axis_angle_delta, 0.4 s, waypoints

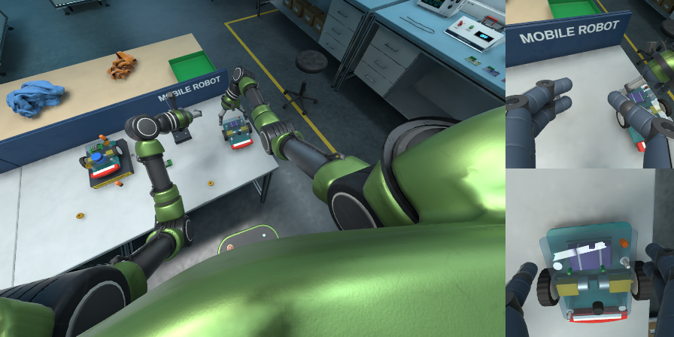R 720 -127 928, -4 1 -100, 3 -100 -1, 122, tips 0 -70 146, 12 70 147, -12 69 147. L 654 63 1110, 78 -21 -58, -26 -97 0, 40, tips 0 29 145, 12 -28 147, -12 -28 146. Base. Camera 94 -20 1633, 41 -14 -90, -33 -94 0

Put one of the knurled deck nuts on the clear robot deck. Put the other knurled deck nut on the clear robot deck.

right position: -0.1 0.0 3.0; gripper: 12.3; thumb: 0.0 0.0 0.0; index: 0.0 -0.1 0.0; middle: 0.0 0.0 0.0
left position: 0.0 0.0 0.0; gripper: 4.0; thumb: 0.0 0.0 0.0; index: 0.0 0.0 0.0; middle: 0.0 0.0 0.0
base: 0.0 0.0 0.0
